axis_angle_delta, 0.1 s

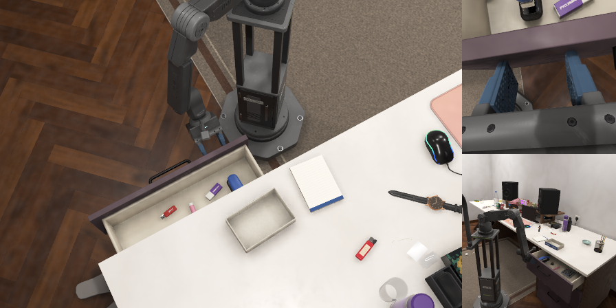R 433 -47 689, 48 48 -74, 71 -70 0, 57. Camera 1000 255 2258, -33 -14 -93, -28 96 -5

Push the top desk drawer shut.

position: 3.6 3.6 -0.1; rotation: 0.69 -0.72 0.03 3.6; gripper: 5.6
